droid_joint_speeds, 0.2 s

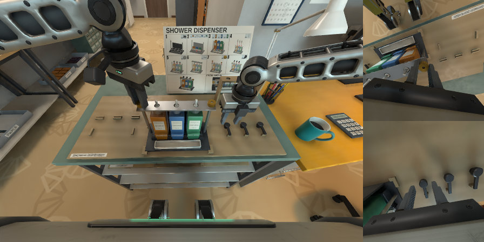R joints 107 43 -123 110 95 -66 61, 412 -190 55, -1 1 -100, 2 -100 -1, 42. L joints 99 39 -86 114 100 -96 45, 382 123 186, 0 0 -100, 50 86 0, 24. Torso joints 389. Base. Head 0 52. Camera 115 0 435, 62 0 -79, 0 -100 0

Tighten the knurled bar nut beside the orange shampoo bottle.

[0.00, 0.00, 0.00, 0.00, 0.00, 0.00, 0.00, 0.62, -0.15, 0.00, 0.18, 0.02, -0.09, -0.10, -2.16, 0.89, 0.000, 0.000, 0.000, 0.00, 0.00, 0.00]
